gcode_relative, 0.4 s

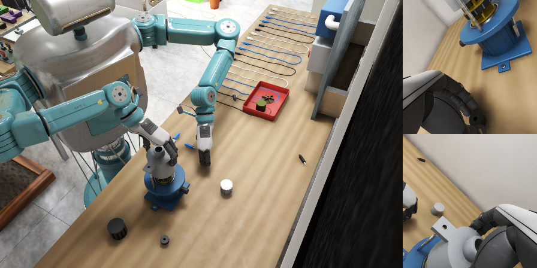R 491 -37 195, 0 -1 -100, 96 27 0, 72, tips 15 4 124, 22 90 126, 4 91 125. L 492 135 25, 0 1 -100, -77 64 0, 27, tips 15 -25 124, 22 -68 125, 4 -67 125. Camera 1016 -354 920, -50 46 -73, 70 71 -3

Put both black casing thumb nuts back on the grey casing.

T1 G91 G1 X0.4 Y0.1 Z-13.0 A0.0 B0.0 C0.0 S56.5
T2 G91 G1 X0.2 Y-0.1 Z-5.9 A0.0 B0.0 C0.0 S5.2
T2 M100 (thumb) 0.2 1.4 0.0
T2 M100 (index) 0.0 5.1 0.1
T2 M100 (middle) 0.0 5.2 0.1
